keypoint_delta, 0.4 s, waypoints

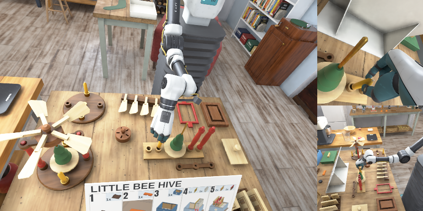R 115 594 358, 0 100 0, -18 0 -98, 5, tips 15 31 124, 16 57 126, 7 45 63, -10 43 56, -22 42 51. Base. Camera 714, 12 74 66, 99 -17 0

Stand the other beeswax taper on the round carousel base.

R374451556506499493498499505t501512497i501489496m500500500r500499500l501500500
